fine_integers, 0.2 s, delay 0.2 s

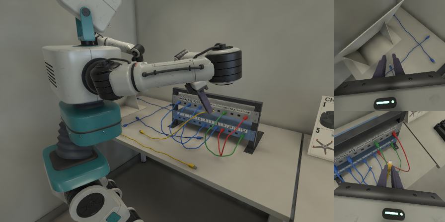R 491 -251 225, 44 -23 -87, -45 -89 1, 13. L 452 341 239, 17 47 -87, 94 -34 0, 23. Base. Camera -152 -754 530, 58 73 -36, 78 -62 0
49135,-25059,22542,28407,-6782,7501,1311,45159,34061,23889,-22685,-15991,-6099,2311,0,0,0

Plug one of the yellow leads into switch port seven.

55146,-19783,16214,30509,1016,8128,11,45146,34048,23882,-22688,-15993,-6093,2311,-7,-4,-1
